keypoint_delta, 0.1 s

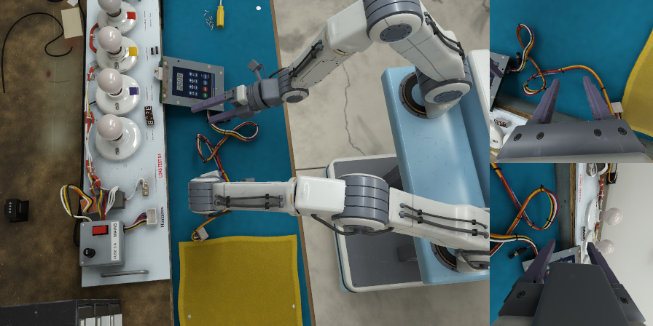R -76 1033 446, -85 53 -7, -53 -85 4, 64. L -34 1081 272, 10 94 32, 30 28 -91, 48. Camera 2021, 2 96 29, 100 -2 0

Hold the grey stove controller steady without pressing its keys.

R527519529481485510496477493 L511516526518488548499473534
